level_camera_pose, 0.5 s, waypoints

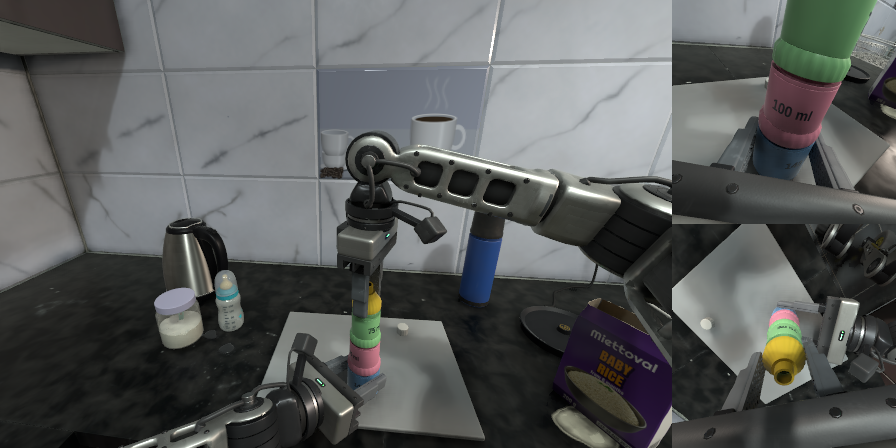R 47 252 360, 0 100 0, -46 0 -89, 43. L 48 398 363, 71 26 66, 68 0 -73, 52. Base. Camera 439, 0 35 94, 100 0 0
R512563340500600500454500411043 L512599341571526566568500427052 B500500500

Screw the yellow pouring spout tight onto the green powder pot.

R512565340500600500454500411033 L512600341570526566569500427042
